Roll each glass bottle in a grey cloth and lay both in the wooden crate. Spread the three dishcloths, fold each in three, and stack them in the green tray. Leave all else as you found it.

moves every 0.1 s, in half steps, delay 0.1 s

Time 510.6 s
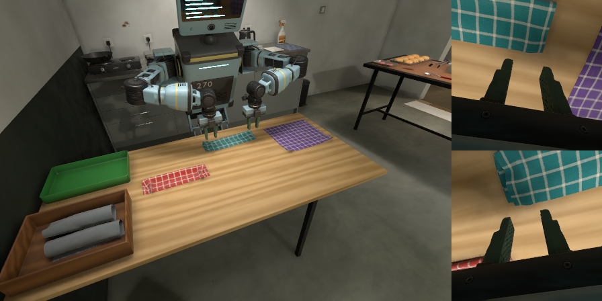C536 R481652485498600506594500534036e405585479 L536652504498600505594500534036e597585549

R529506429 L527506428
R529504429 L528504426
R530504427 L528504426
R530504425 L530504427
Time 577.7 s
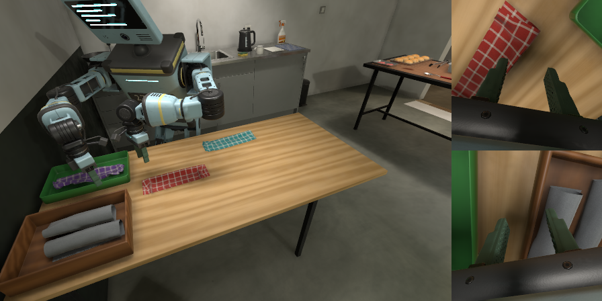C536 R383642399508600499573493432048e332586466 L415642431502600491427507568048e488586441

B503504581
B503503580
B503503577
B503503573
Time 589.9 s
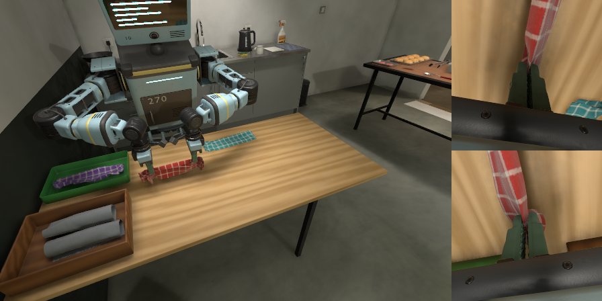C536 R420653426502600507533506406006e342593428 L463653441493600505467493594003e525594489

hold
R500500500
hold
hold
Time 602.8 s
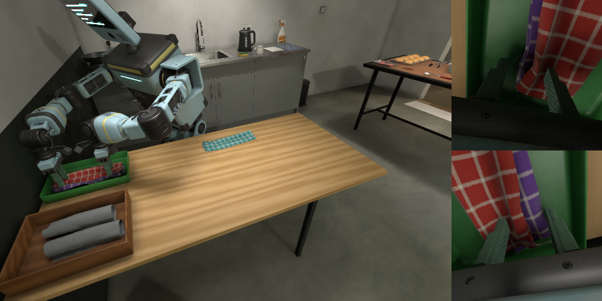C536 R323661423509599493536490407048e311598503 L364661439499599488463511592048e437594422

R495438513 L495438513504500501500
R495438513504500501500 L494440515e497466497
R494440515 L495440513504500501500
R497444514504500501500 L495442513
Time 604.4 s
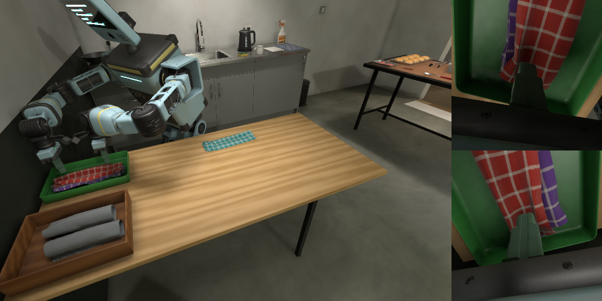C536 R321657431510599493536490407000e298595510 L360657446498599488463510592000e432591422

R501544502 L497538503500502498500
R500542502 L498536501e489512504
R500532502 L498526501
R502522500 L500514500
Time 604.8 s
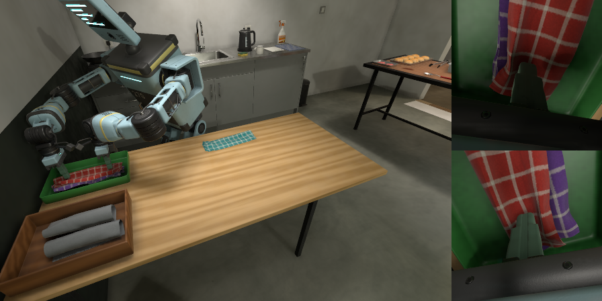C536 R320665432510599493536489407000e299600511 L360666446499599489463510592000e431596423

R502514500 L498508500
R500514500 L498508500
R500510500 L498504500
hold
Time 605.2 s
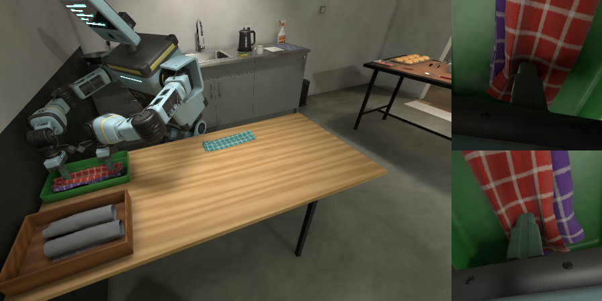C536 R320668432510599493536489407000e299602511 L360668446499599489463510593000e431597423

hold
L498498500
L498500500
R502504499 L498502500
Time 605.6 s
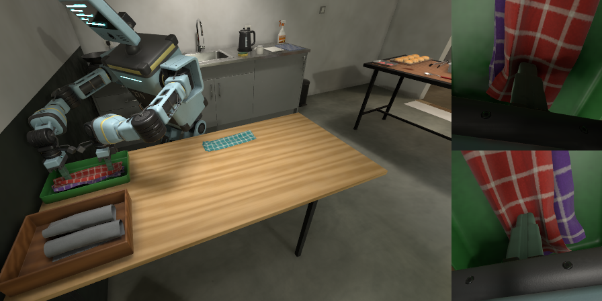C536 R320668432510599493536489407000e299602511 L360668446499599489464510593000e431597423

hold
R502502499499500504510 L500502498500500498510
R503502497 L501504496
R504502493499500504518 L502504492499500498516
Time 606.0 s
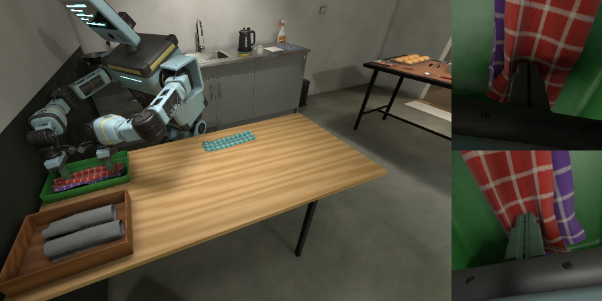C536 R320669432510599492536489407007e299602511 L360669446498599489463510592009e431597424

R507502489 L504504491
R507502489500500502509 L505502489500502498510
R505502489 L505502489
R504502491501500504510 L504502491500500498509
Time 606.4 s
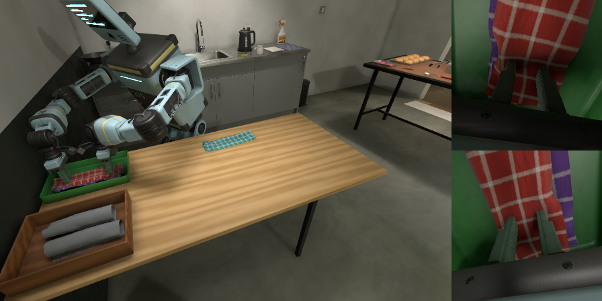C536 R321669430510599492536489407026e301602509 L361669444498599489464510593027e432597423

R504502491 L504502491
R504504491500500502509 L504502491500500498509
R505504489 L505502489
R504502491501500502510 L504502491499500498509
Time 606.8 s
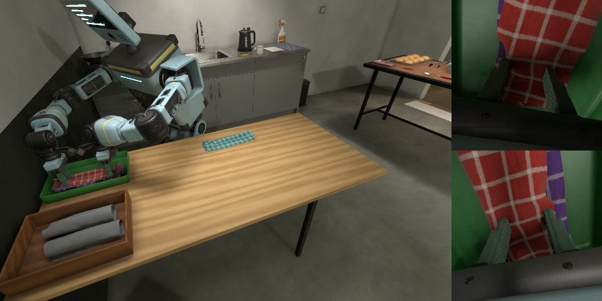C536 R322669428510599492536489407044e304602508 L361669443498599489463510593045e433597423

R504502491 L504502491
R502504490 L504504493
R502502492 L501502494
L501502496
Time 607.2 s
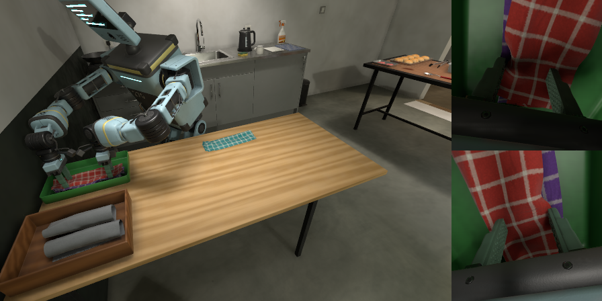C536 R323668426510599493537489408054e307602506 L362669441498599489463510592054e434597423

hold
L500502498499502498500
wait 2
R500490498499502504500 L504488501
R499476498499502506500 L506470501497502495500
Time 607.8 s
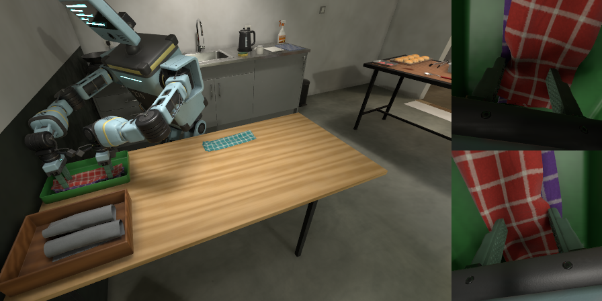C536 R323668426510599493537489408054e307602506 L362669441498599489463510592054e435597423

R495460497 L507454504
R494450499 L507444506
R496446501 L505442505500502500500
R496444501503502503500 L499444504
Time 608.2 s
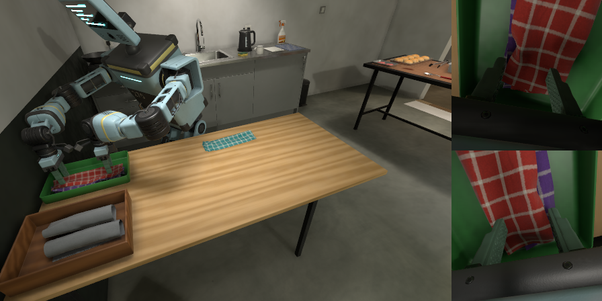C536 R322661426508599492537489408054e305598506 L363661441500599488464511593054e436593422

R497446503503500503500 L499448504502500500500
R499446504503500503500 L497446503
R499448506 L497446503502500500500e498468500
R501450504504500501500 L497450505504500501500
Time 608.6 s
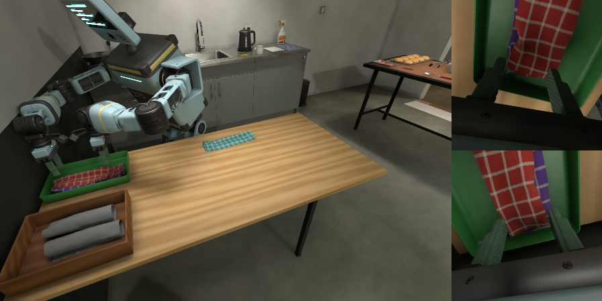C536 R321649426507600493536491407054e303591506 L363649442499599489464509593054e436587421

R501470502 L499468504
hold
hold
hold
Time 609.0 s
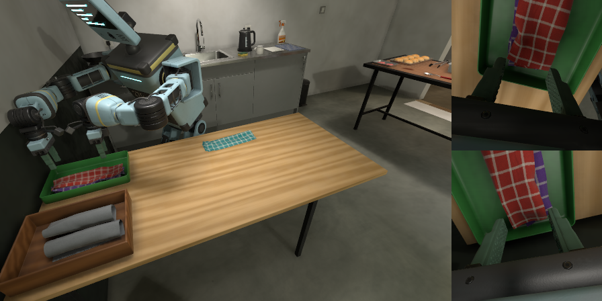C536 R321642427507600495537493407054e303587506 L363642443498600491463507593054e437583421

hold
R500500500 B498502505
B495505514
B492508524
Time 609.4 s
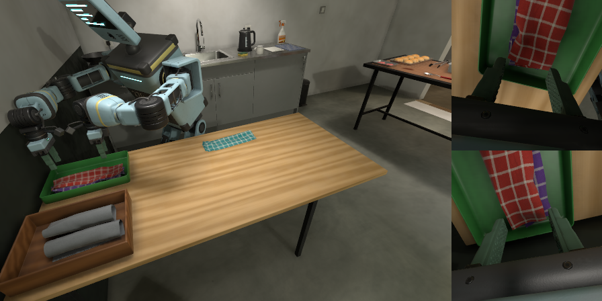C536 R323642426507600495538493408054e304587505 L364642443499600491462507592054e438583421

B488511533
B484514542
B481517551
B479519558
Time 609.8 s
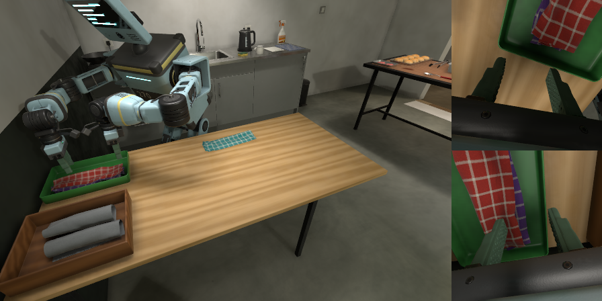C536 R345642419508600496547493412054e315587497 L384642440499600491453507588054e456583426

B476520565
B474522570
B472524575
B471525578
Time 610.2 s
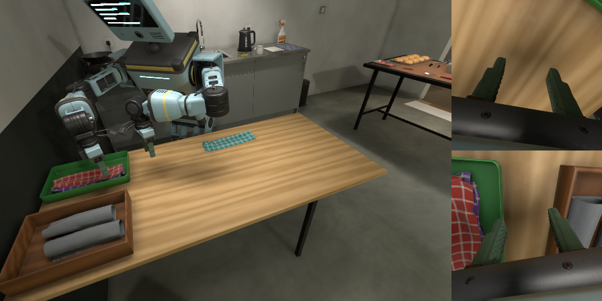C536 R386642414508600498564493423054e340587484 L420642442501600491436507577054e492583442

B470525581
B469526582
B469526581
B470525579
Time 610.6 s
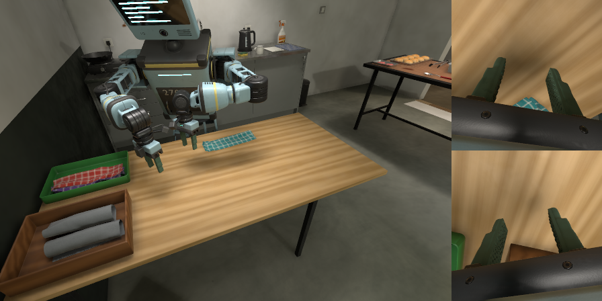C536 R437642418508600500580493441054e375587475 L463642454503600492420507559054e533583470

B471524577
B473523573
B475521568
B477520562
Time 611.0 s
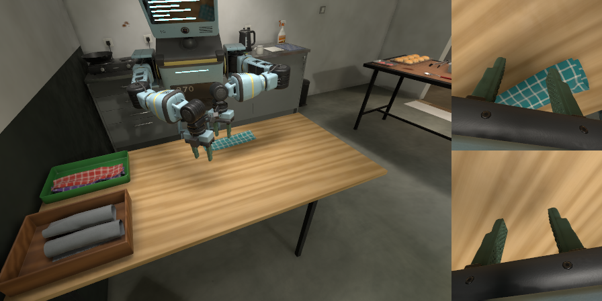C536 R482642433508600502592493461054e409587475 L499642474505600492408507539054e564583507

B480518555
B483515547
B486512538
B489510530
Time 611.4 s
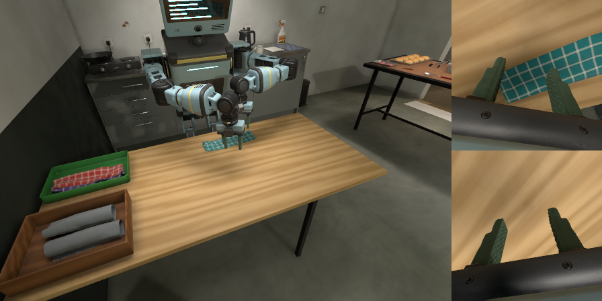C536 R510642449508600503597493476054e434587480 L521642492506600493403507524054e581583537

L499500498 B493507520
B497503510
hold
hold
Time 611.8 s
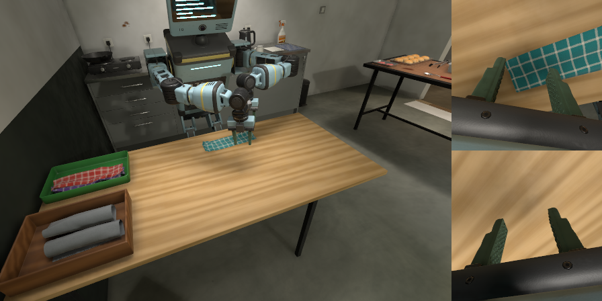C536 R519642455507600503598493481054e443587483 L528642499506600493402507519054e586583549

hold
hold
R499500504500502500500 L501500502500502500500
R485504511501512502500 L502504507500512502500
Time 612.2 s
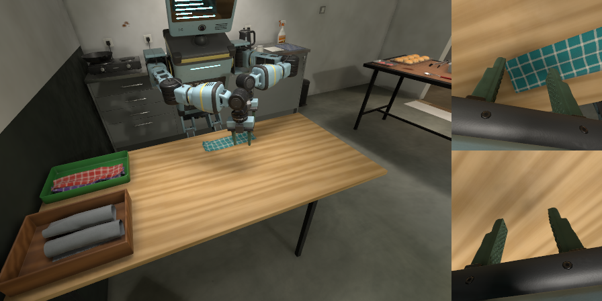C536 R518642455508600503598493480054e443587482 L527642499506600494402508519054e585583549

R469506519501522502500 L503506515501522504500
R463506526501526502500 L504508517501526504500
R462506528501526504500 L504508517501526504500
R464508530501526504500 L505508515501528504500
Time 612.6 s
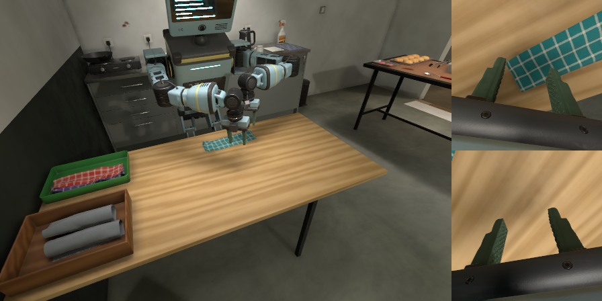C536 R512643459507600503594495465054e435588479 L528643501503600493406505535054e588584552

R466510531501528502500 L505508515503528503500
R465510533503528503500 L503508513503526503500
R465508533503526503500 L502508511501526502500
R467508535503526503500 L502508511501526504500
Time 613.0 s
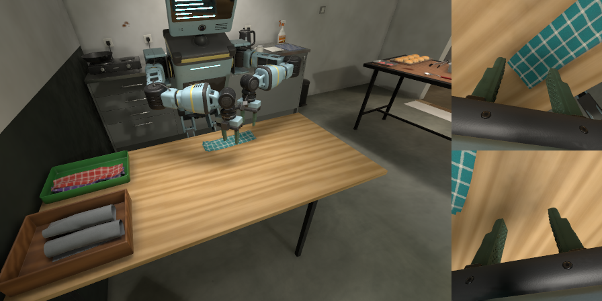C536 R505645466505600503585498447054e426590477 L529645504499600495415502553054e590586555

R467508535503528503500 L502510511503526503500
R469508536503528503500 L502508511503528503500
R468508538503526503500 L500508508501528502500
R470510538503526503500 L500508508501526502500
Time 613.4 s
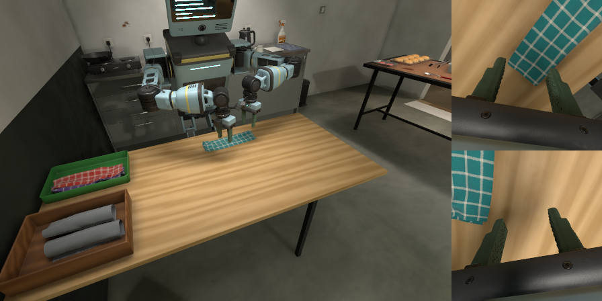C536 R498646474504600504572500431054e419591475 L529647507496600497428499569054e592587557

R470510538503526503500 L500508508503526503500e501498502
R472508541503526503500 L499508506503526503500
R472508541503528503489 L497508503501526502489
R474508541503528503500 L495508505503526503500
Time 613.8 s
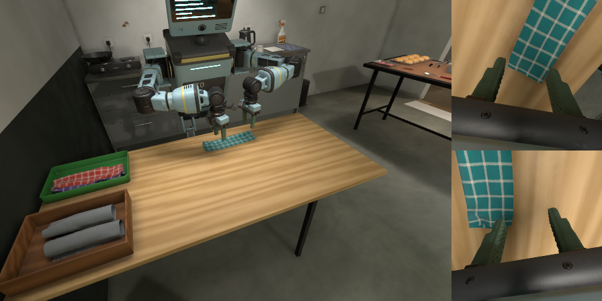C536 R491648482503600505557503418054e413593475 L529648508494600500443497582054e592587558

R476508541504526501500 L495508505503528503500
R475508543504526501500 L495508503504528501500
R478508540504526501500 L497508503502524500500
R486506525 L497504503502514500500
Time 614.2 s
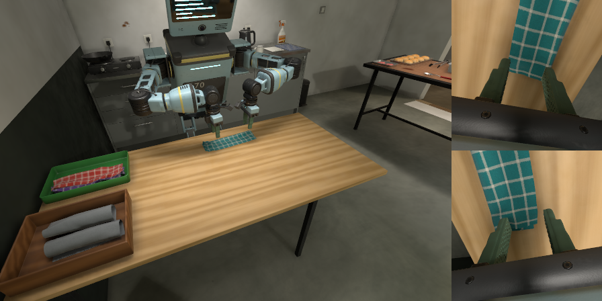C536 R486650491503600507539506408043e408596475 L528650509493600504461494592043e591589557

R496502509501506502500
hold
R500500498500500500500
hold
